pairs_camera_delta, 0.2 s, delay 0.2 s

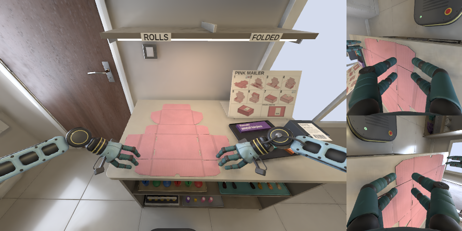R 218 199 501, -67 56 49, -74 -51 -44, 30, tips 19 -23 131, 19 23 131, -19 23 131, -19 -23 131. L -175 198 503, 67 56 49, -75 50 44, 29, tips 19 22 131, 19 -23 131, -19 -23 131, -19 23 131. Base. Head 0 41. Camera 526, 0 -75 -66

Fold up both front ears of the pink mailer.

R: position x=-7 y=+10 z=+7 rotation rx=+0.4 ry=+0.0 rz=+0.0 grip=+1 thumb thumb_x=+0 thumb_y=+0 thumb_z=+0 index index_x=+0 index_y=+0 index_z=+0 middle middle_x=+0 middle_y=+0 middle_z=+0 ring ring_x=+0 ring_y=+0 ring_z=+0 | L: position x=+5 y=+10 z=+8 grip=+1 thumb thumb_x=+0 thumb_y=+1 thumb_z=+0 index index_x=+0 index_y=-1 index_z=+0 middle middle_x=+0 middle_y=-1 middle_z=+0 ring ring_x=+0 ring_y=+0 ring_z=+0 | base forward=+0 left=+0 turn_left=+0.0 | head pan=+0.1 tilt=+0.1
